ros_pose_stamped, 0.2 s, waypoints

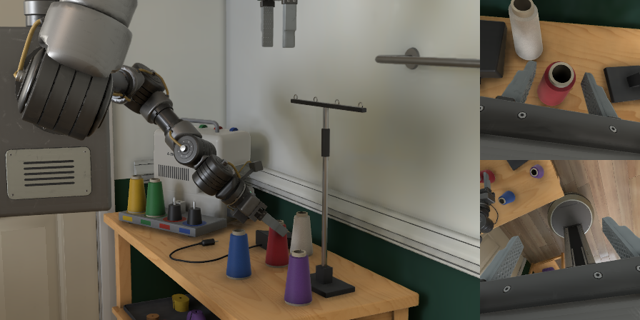R 457 27 539, 0 0 -100, 0 -100 0, 110. L 574 367 95, 76 -2 -64, -2 -100 0, 63. Base. Camera 39 -1218 544, 26 95 -17, 96 -27 0
right_pose: {position: {x: 0.4565, y: 0.0265, z: 0.5392}, orientation: {x: 1.000, y: 0.000, z: 0.000, w: 0.000}}
right_gripper: {position: 0.1100}
left_pose: {position: {x: 0.5742, y: 0.3666, z: 0.0946}, orientation: {x: 0.907, y: -0.011, z: 0.422, w: 0.004}}
left_gripper: {position: 0.0633}
base: {forward: 0.0000, left: 0.0000, turn_left: 0.000}

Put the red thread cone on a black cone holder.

right_pose: {position: {x: 0.4561, y: 0.0265, z: 0.5393}, orientation: {x: 1.000, y: 0.000, z: 0.000, w: 0.000}}
left_pose: {position: {x: 0.5737, y: 0.3669, z: 0.0869}, orientation: {x: 0.906, y: -0.011, z: 0.423, w: 0.004}}
